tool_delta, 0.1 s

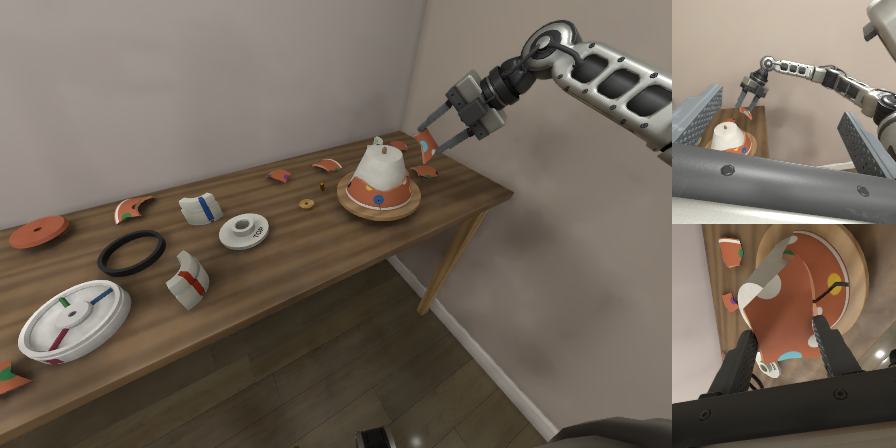R 214 218 502, -53 78 34, 67 63 -40, 53. L -181 -85 170, 93 7 35, 32 23 -92, 110. Base. Head -10 44. Camera 434, 0 69 72, 100 0 0

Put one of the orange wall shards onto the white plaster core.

R496515516516499500496 L500500500 B500500500 E500500
